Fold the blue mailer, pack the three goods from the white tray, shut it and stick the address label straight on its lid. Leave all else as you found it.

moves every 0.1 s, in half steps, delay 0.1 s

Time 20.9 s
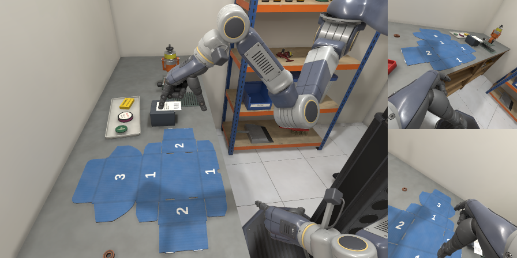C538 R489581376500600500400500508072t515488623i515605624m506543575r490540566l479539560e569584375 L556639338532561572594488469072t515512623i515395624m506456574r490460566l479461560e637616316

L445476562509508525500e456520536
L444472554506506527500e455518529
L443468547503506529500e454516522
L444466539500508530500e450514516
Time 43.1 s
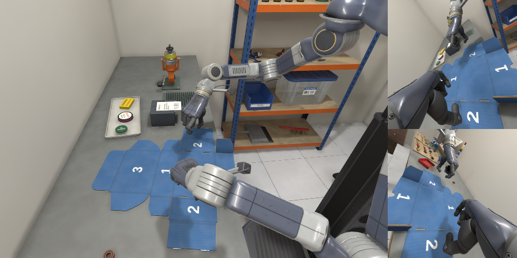C538 R497634414490598483447480418028t516517606i516576608m506544574r490540566l479539560e585598478 L492634351493598518541519411027t516482607i516424607m506456574r490460566l478461559e573608286

R430552537 L423554471
R432556538 L427556471
R433556539 L429556472
R439550537 L433552474
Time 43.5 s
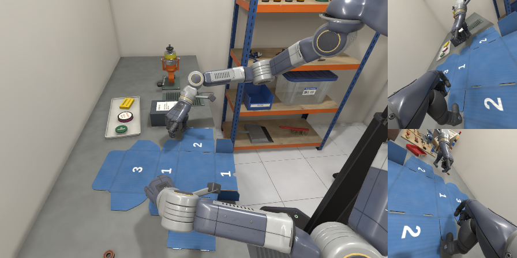C538 R480646423489598482445479419028t516517606i516576608m506544574r490540566l479539560e575598472 L475646345492598519542520412027t516482607i516424607m506456574r490460566l478461559e563604289

R465530522 L461530484
R491510507 L492508494
L503498497
hold
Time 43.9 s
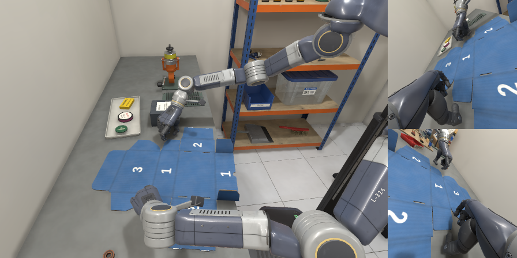C538 R473652427489598482445479419028t516517606i516576608m506544574r490540566l479539560e567596467 L467652342491598519542521412027t516482607i516424607m506456574r490460566l478461559e555601293

hold
hold
R503508499 L502510501
R503516499 L503518499
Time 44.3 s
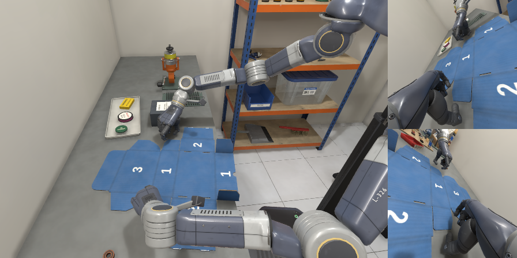C538 R473652427488598483445479419028t516517606i516576608m506544574r490540566l479539560e567596467 L467652342491598518542520412027t516482607i516424607m506456574r490460566l478461559e555601293

R503520499 L503520499
R503518499 L504518502
R504510491e494498498 L503510508
R503504484 L504504517
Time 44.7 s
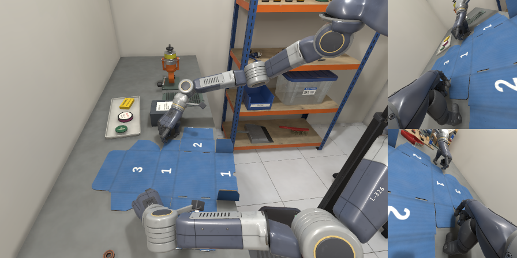C538 R473656427488598483445479419028t516517606i516576608m506544574r490540566l479539560e566597465 L467656342491598518543521412027t516482607i516424607m506456574r490460566l478461559e555601295

R500504480 L504504521t500501500
R500504478 L505504519e497496503
R503496484 L503496514
R503490488t502500500 L504488510
